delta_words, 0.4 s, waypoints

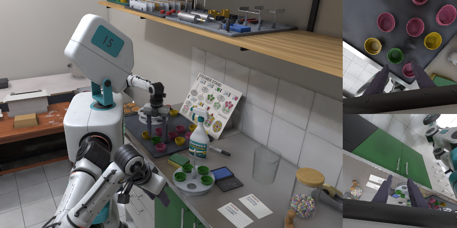R -27 666 751, 29 86 41, -81 -1 59, 44. L -64 796 1401, 0 100 0, 97 0 -25, 65. Base. Camera 878, 1 43 90, 100 -2 0

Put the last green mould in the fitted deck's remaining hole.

R right 0 tipaway 0 L left 6 away 27 ccw 1 B500500500
